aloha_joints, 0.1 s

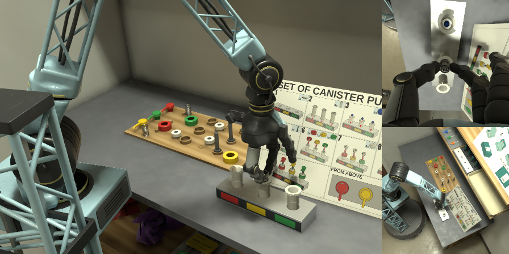R joints 62 19 6 127 -2 33 -37, 341 -414 966, 2 0 -100, 96 -29 2, 17, tips 0 -22 175, 30 99 175, 0 18 177, -30 95 177. Torso joints 503. Camera -602 -660 1637, 80 37 -48, 37 -92 -10
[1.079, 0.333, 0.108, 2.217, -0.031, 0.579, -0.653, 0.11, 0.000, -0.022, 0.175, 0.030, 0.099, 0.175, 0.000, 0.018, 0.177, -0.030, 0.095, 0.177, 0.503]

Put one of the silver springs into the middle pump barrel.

[1.080, 0.331, 0.108, 2.217, -0.031, 0.579, -0.653, 0.02, 0.000, -0.021, 0.175, 0.030, 0.099, 0.175, 0.000, 0.017, 0.177, -0.030, 0.095, 0.177, 0.503]
